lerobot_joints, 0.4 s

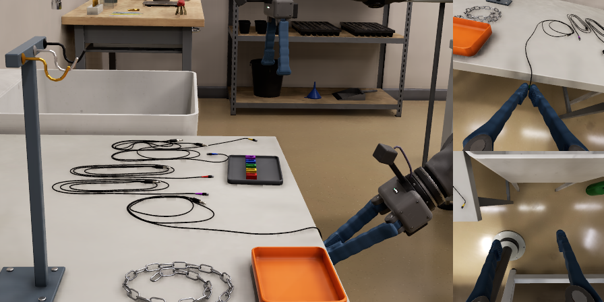R joints 66 50 -57 89 121 -130 74, 570 -350 949, 0 0 -100, 11 -99 0, 124. L joints 50 63 -88 103 10 -43 99, 607 356 778, 80 -4 -60, -5 -100 0, 2. Camera 876 1293 1231, -11 -95 -29, -99 11 2
{"right_j1.pos": 66.3, "right_j2.pos": 49.7, "right_j3.pos": -57.2, "right_j4.pos": 89.4, "right_j5.pos": 121.5, "right_j6.pos": -130.2, "right_j7.pos": 74.4, "right_grip.pos": 100, "left_j1.pos": 50.2, "left_j2.pos": 63.4, "left_j3.pos": -87.5, "left_j4.pos": 103.2, "left_j5.pos": 10.5, "left_j6.pos": -43.3, "left_j7.pos": 98.9, "left_grip.pos": 2}

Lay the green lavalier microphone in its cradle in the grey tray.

{"right_j1.pos": 66.3, "right_j2.pos": 49.7, "right_j3.pos": -57.2, "right_j4.pos": 89.4, "right_j5.pos": 121.5, "right_j6.pos": -130.2, "right_j7.pos": 74.4, "right_grip.pos": 100, "left_j1.pos": 56.9, "left_j2.pos": 66.2, "left_j3.pos": -90.2, "left_j4.pos": 108.6, "left_j5.pos": 26.3, "left_j6.pos": -47.6, "left_j7.pos": 90.2, "left_grip.pos": 0}
